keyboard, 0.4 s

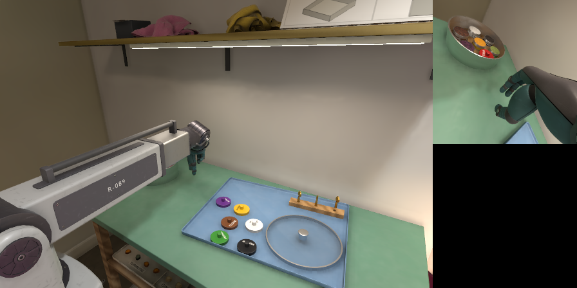R -110 488 930, 0 100 1, -21 -1 98, 27, tips 15 26 122, 23 69 123, 6 69 122, -8 31 77, -18 33 69. Base. Camera 586, -1 38 93, 100 3 0

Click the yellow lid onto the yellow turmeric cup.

> d87 f17 s76 little 0 0 1
